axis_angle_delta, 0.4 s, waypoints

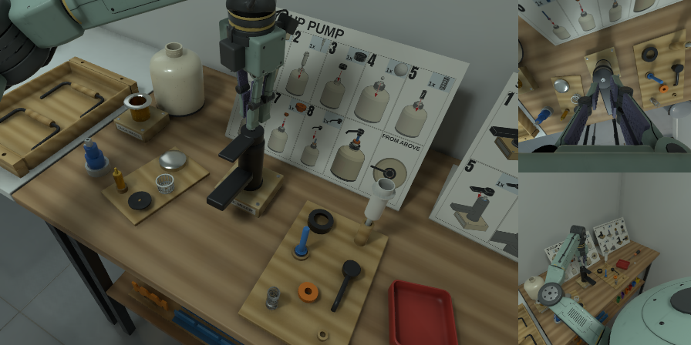R 775 -130 212, 4 -2 -100, -15 -99 1, 18. Camera 384 -428 589, 56 39 -73, 62 -78 5

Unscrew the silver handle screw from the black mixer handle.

position: 0.2 0.0 -2.1; rotation: 0.10 0.17 -0.98 10.9; gripper: 1.8
